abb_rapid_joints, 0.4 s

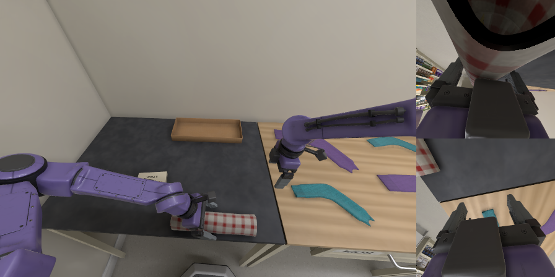R joints 152 16 13 115 -16 -51 -50, 458 -220 117, 0 0 -100, 100 -1 0, 94. L joints 89 47 66 135 59 44 -10, 309 5 20, 0 -57 -82, 100 0 0, 94. Torso joints 699. Base. Head 4 46. Camera 131 6 616, 69 5 -72, 7 -100 0
T_ROB_R: MoveAbsJ [152.0,16.0,13.0,114.6,-15.8,-51.3,-49.6], vmax, fine, tool0;
T_ROB_R: g_MoveTo 93.9;
T_ROB_L: MoveAbsJ [88.9,47.4,65.6,135.2,58.7,44.5,-10.4], vmax, fine, tool0;
T_ROB_L: g_MoveTo 94.0;
Set_torso [699.2];
Set_base [0.0,0.0,0.0];
Set_head [3.9,45.9];

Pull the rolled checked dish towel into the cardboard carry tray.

T_ROB_L: MoveAbsJ [88.9,47.4,65.6,135.1,58.9,44.5,-10.5], vmax, fine, tool0;
T_ROB_L: g_MoveTo 52.3;
